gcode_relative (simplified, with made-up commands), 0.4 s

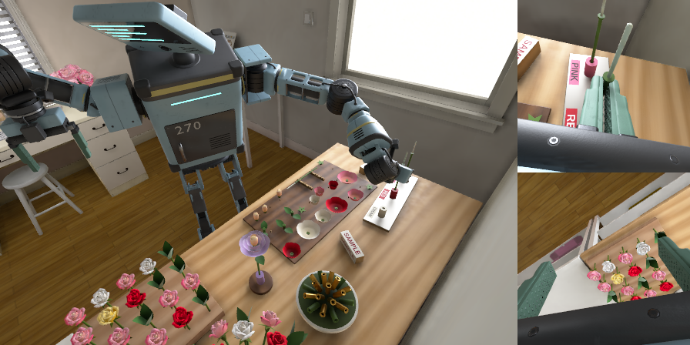R 320 -383 432, 0 0 -100, 0 100 0, 110. L 498 606 153, -29 82 -50, 94 34 0, 4. Base. Camera 1011 -84 780, -74 23 -63, 37 93 -9

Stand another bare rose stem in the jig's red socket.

T2 G91 G1 X-0.1 Y0.0 Z-9.6 A0.0 B0.0 C0.0 S0.3
